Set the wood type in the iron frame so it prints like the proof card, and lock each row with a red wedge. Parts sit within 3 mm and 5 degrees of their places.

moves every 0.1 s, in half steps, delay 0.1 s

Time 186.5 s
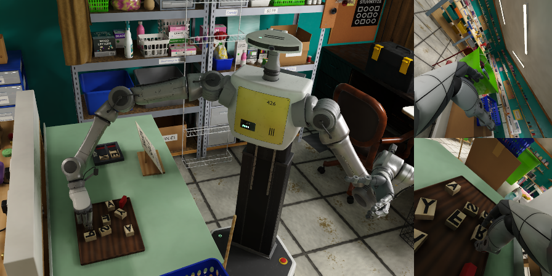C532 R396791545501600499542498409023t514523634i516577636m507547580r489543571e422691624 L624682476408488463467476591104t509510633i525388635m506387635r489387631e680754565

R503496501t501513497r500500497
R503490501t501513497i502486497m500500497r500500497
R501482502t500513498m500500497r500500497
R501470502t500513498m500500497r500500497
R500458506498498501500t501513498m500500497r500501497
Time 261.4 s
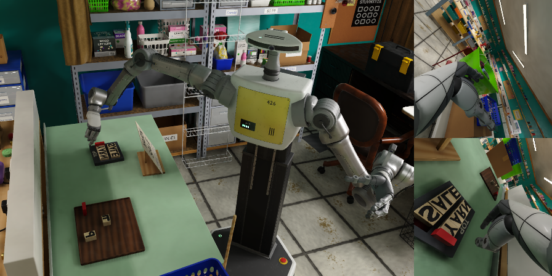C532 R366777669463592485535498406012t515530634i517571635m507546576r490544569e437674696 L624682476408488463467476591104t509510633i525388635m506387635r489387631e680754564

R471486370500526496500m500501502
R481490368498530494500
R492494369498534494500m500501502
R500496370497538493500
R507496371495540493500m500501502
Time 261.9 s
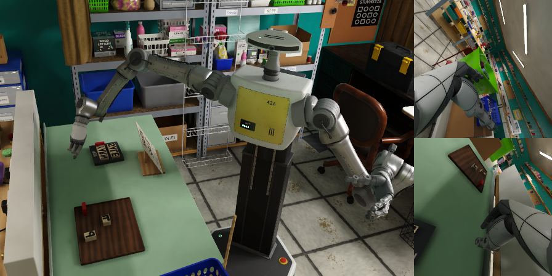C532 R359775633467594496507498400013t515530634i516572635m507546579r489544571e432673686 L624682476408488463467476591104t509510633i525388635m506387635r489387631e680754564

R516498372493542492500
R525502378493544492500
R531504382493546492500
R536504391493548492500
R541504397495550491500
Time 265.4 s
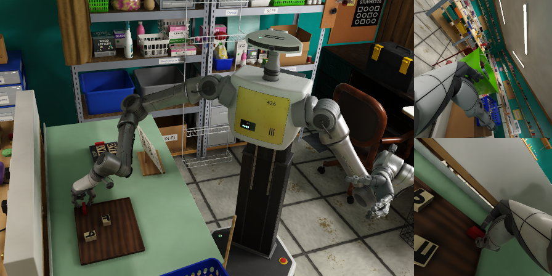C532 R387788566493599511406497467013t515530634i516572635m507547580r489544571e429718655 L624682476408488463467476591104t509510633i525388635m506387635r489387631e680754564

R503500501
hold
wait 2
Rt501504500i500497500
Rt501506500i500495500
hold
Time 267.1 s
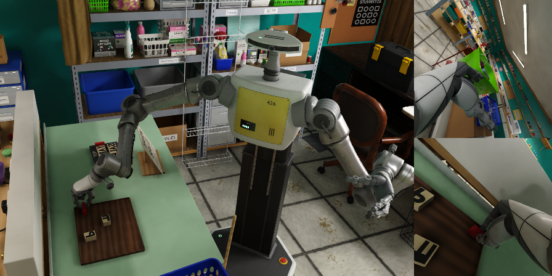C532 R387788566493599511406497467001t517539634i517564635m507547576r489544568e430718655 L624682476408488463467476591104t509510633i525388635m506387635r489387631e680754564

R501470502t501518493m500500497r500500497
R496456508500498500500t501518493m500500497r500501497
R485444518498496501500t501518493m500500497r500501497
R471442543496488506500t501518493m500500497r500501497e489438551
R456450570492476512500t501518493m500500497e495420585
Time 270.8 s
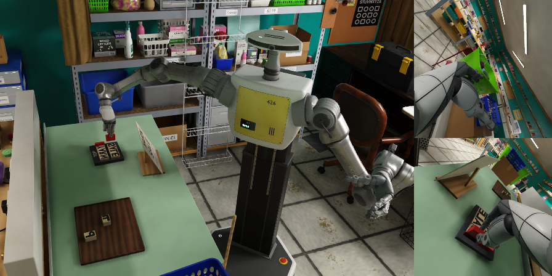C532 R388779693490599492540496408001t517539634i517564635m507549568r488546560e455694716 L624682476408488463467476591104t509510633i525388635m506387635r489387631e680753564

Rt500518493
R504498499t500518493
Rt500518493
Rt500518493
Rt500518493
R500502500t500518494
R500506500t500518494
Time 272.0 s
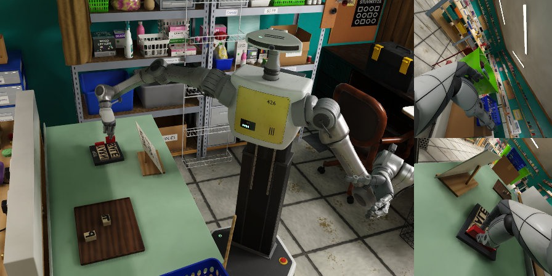C532 R388782693490599492540496408001t517539634i517564635m507549568r488546560e454696715 L624682476408488463467476591104t509510633i525388635m506387635r489387631e680753564

R504506494502500499500t500518494
R502504495505500492500t500518494
R499502496507500485500t500518494
R494502496508500482500t500518493
R494504496507500485500t500518493
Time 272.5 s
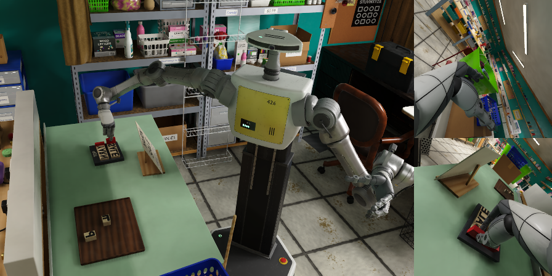C532 R388784692497600495540497408001t517539634i517564635m507549568r488546560e452698711 L624682476408488463467476591104t509510633i525388635m506387635r489387631e680753564

R495504498t500518493
R497502497t500518493
R497500499t500518494
R497498499t500518494
R502500499498500505500t500518494
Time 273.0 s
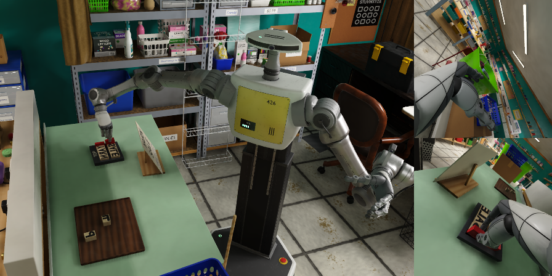C532 R386785692503600497540497408001t517539634i517564635m507549568r488546560e447702705 L624682476408488463467476591104t509510633i525388635m506387635r489387631e680753564

R507504502495500510500t500518493
R510506505495500515500t499518493
R513506506493500515500t499518493
R510506505494500513500t499518493
R508506504495500510500t499518493
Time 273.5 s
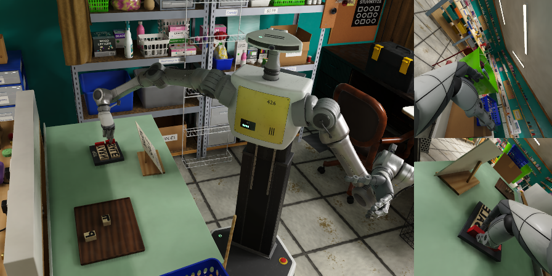C532 R388787692493600493540497408001t517539634i517564635m507549568r488546560e452700711 L624682476408488463467476591104t509510633i525388635m506387635r489387631e680754564

R504504500t499518494
Rt499518494
Rt499518494
Rt499518493
Rt499514495i502486495
Rt500505499i501495499
R502500499t500499500i500501500
hold
R503498501t500499500i500501500
R503492501
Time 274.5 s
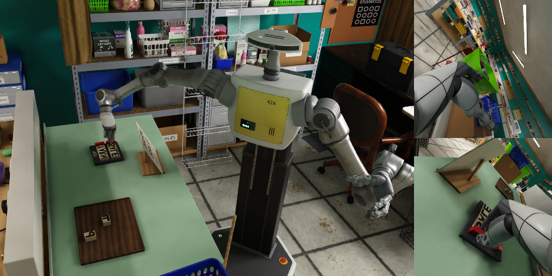C532 R388788692490599492540497409004t516537634i517566635m507549568r488546560e454700713 L624682476408488463467476591104t509510633i525388635m506387635r489387631e680753564

R502484499t500498500i500503500
R502474499t499492500i500507500m500499503r500499503
R500462500t498489500i499511500m500498505r501498506
R497442499t498488500i499512500m499499508r501497507
R490424495t498488500i499512500m499499508r501498507
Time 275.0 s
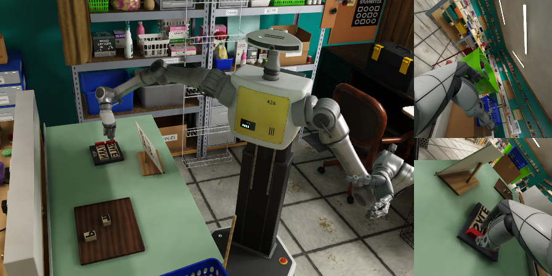C532 R388782692490599492540497408016t515528634i517575635m507547572r489545564e454694715 L624682476408488463467476591104t509510633i525388635m506387635r489387631e680754564

R470414477503500503500t498489500i500511500m499500506
R450414452505500509500t498490499i500510500m500500504r500500503
R449436421507500514500i500505500
R465462400507500519500r500500501
R495484401506502517500t500499500e502482506
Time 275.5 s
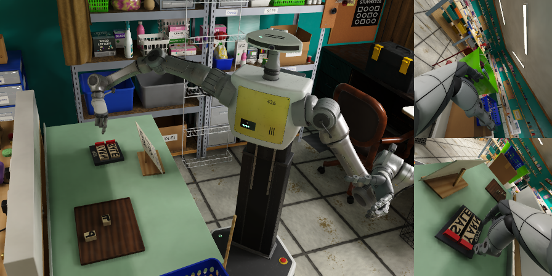C532 R378763680483598497540504408038t513514634i516589635m507547580r490543570e450679712 L624682476408488463467476591104t509510633i525388635m506387635r489387631e680754564

R520492416505502513500e518504519
R530498442501500508500e520514520
R527500462500500504500e516516515
R518500480499500503500e513520512
R512502491e507520508
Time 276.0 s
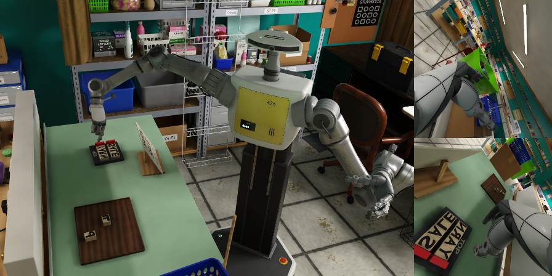C532 R381762663474597500539511408038t512513634i516589635m507547580r490543571e453681716 L624682476408488463467476591104t509510633i525388635m506387635r489387631e680753564

R506500498e506510504
Re505506502
hold
hold
hold
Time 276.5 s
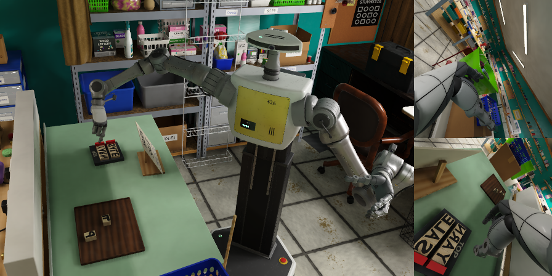C532 R382762663474597500539510408038t512513634i516589635m507547580r490543571e454683717 L624682476408488463467476591104t509510633i525388635m506387635r489387631e680753565

hold
hold
hold
hold
hold
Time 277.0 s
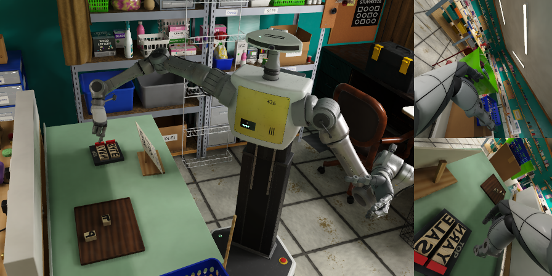C532 R382763663474597500539510408038t512513634i516589635m507547580r490543571e454683717 L624682476408488463467476591104t509510633i525388635m506387635r489387631e680753565

hold
hold
hold
hold
hold
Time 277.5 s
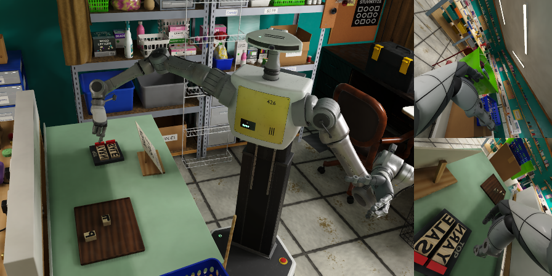C532 R382763663474597500539510408038t512513634i516589635m507547580r490543571e454683717 L624682476408488463467476591104t509510633i525388635m506387635r489387631e680753565

done
